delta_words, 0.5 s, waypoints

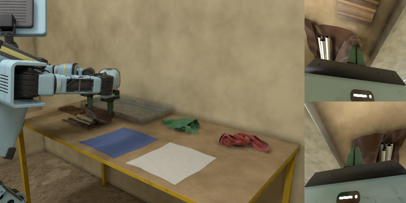R -244 501 1641, 0 100 0, -65 0 -76, 2. L -389 501 1762, 1 100 -1, 65 0 76, 2. Base. Camera 1366, 0 26 97, 100 -1 0

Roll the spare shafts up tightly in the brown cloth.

R right 11 down 36 away 12 tipaway 0 close 2 L right 10 down 36 away 12 tipaway 0 close 2
